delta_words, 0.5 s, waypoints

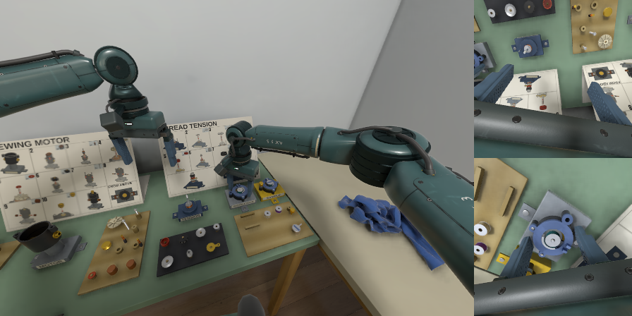R 11 391 402, 1 100 0, -89 1 46, 62. L -223 226 337, 0 100 0, -100 0 7, 110. Base. Camera 439, 0 55 84, 100 0 0

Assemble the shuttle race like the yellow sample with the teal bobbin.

R right 35 up 26 near 15 ccw 5 close 25 L right 0 B500500500
